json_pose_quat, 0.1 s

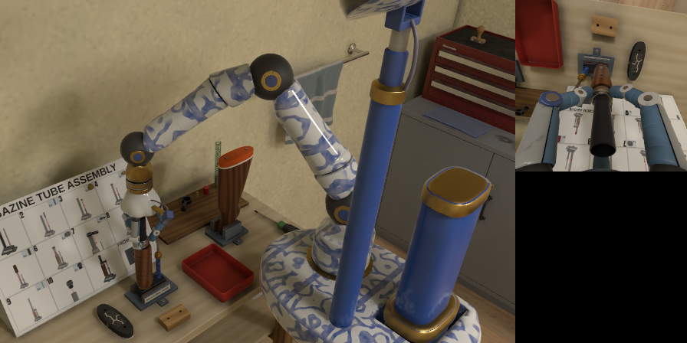R 414 320 194, 0 0 -100, 40 92 0, 28, tips 0 -22 145, 20 11 145, -19 12 145. Base. Camera -488 926 1095, 56 -62 -54, -71 -70 7
{"arm": {"position": [0.414, 0.320, 0.194], "rotation": [0.000, -0.204, -0.979, -0.001], "gripper": 0.028, "thumb": [0.000, -0.022, 0.145], "index": [0.020, 0.011, 0.145], "middle": [-0.019, 0.012, 0.145]}, "base": [0.000, 0.000, 0.000]}

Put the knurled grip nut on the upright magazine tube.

{"arm": {"position": [0.413, 0.319, 0.192], "gripper": 0.014, "thumb": [0.000, -0.014, 0.142], "index": [0.008, 0.004, 0.140], "middle": [-0.007, 0.004, 0.140]}}
